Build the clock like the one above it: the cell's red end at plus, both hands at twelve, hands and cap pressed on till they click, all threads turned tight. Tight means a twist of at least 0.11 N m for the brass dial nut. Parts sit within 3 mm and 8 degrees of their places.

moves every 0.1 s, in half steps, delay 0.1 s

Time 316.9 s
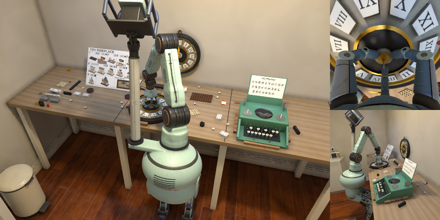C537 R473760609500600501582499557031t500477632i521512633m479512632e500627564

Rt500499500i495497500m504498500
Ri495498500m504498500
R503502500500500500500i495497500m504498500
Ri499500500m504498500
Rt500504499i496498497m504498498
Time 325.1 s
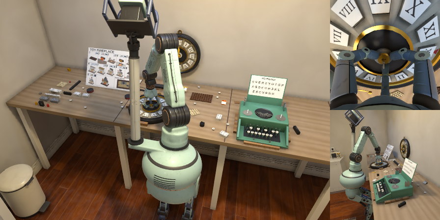C537 R473760609500600500578500563024t500477632i517510632m485510632e500627564

R500502500500504500500t500511494i488493491m513494490
R501500501500522500500i489494493m512494492
R501500501500548500500
R501500499500578500500
R501500499500602500500t500507497i490496495m509493494
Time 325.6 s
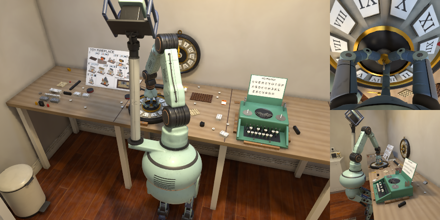C537 R473760609500600500591500541020t500480631i515507630m488512630e500628565

R500500500501612501500t500508496
R500500500501612501500t500509496i490495494m506490494
R503500500499596501500t500510495i490497494
R501502499499570501500i492500496m504487494
R499502499500540500500
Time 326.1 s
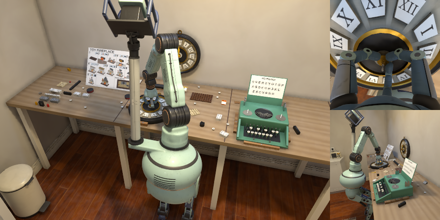C537 R473760609500600500585500447017t500481630i513503629m494517629e500628565

Rt500508496i492503497m501484494
Rt500510497i492501498m504482494
hold
Rt500508497i496498498m504487495
Rt500503498i499499499m501496498
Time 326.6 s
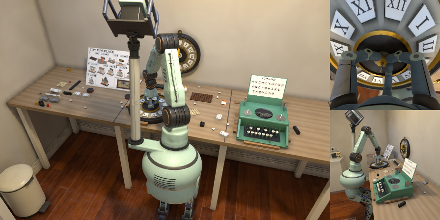C537 R473760610500600501581501441013t500482631i508506629m494515629e501627564

Rt500499499i501500499m498501499
Rt500496500i503501500m496502500
Rt500495500i505502500m494502500
Ri504502500
hold
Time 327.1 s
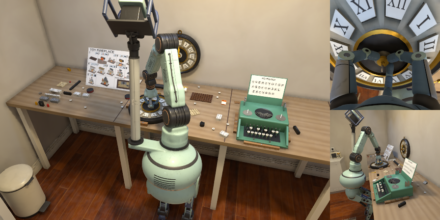C537 R473760609500600500581500441021t500478630i512508629m491518629e500628565

hold
R500500500500500500500t500501500
hold
R500500500500498500500
R500498500500478500500
R500496500500452500500
R500496500501422499500
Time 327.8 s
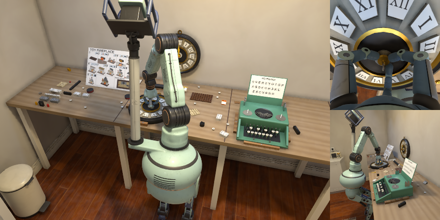C537 R473760609500600500585500447024t500478630i514509629m489518629e500628565

R500498500501398499500
R500500500500388497500
R501500499499386499500
R501502499500404500500
R500504500500432500500t500500503i505501504m496492504
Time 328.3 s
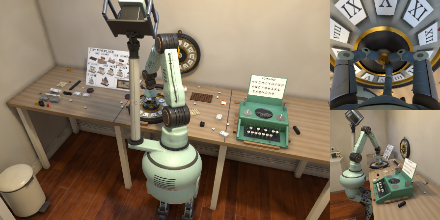C537 R473759609500600500594500534024t500478630i514509629m489518629e500627564

R500502500500462500500m496491504
R500502500500486500500t500500502
Rt500501501i501500501m497497501
Rt500505498i495497497m503496497
Rt500509496i489494494m509494494
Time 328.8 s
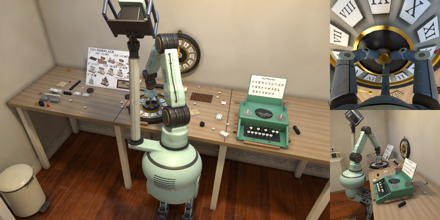C537 R473760609500600501578500563025t500477632i518510632m485511632e500627564

R500502500500504500500t500512493i486492490m514493490
R501500501500522500500t500510494i489494492
R501500501500548500500t500510495i490494493
R501500501500578500500t500509496
R501500499500602500500i489496494m511492492
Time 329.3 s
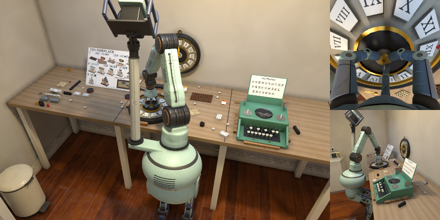C537 R473760609500600500587500549020t500481631i516507630m487511631e500628565

R501500499500612500500
R500500500501616501500i488497493m507490493
R501500501501598501500i488498493m505488494
R501502499499572501500i491500496m504486494
R500502497500540500500
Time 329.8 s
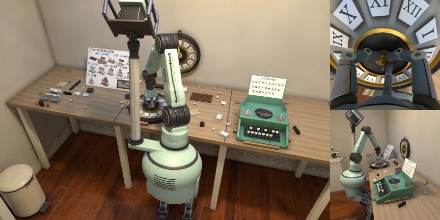C537 R473760609500600501587500451017t500481631i513503629m493516629e500627565

Ri491503496m501483494
hold
R499502499499500499500t500508496i491504496m501481494
Ri495500498
hold
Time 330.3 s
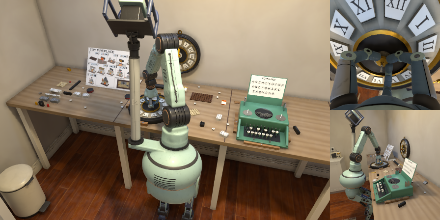C537 R473760610500600501581500441014t500481631i509507628m493515629e501627564

Rt500507496i499498499m502487495
Rt500503499i500499500m501496499
Rt500499500i501501500m499501500
Rt500497500i503502500m497501500
Rt500495500i504503500m495501500
Rt500493501i511505502m490502501
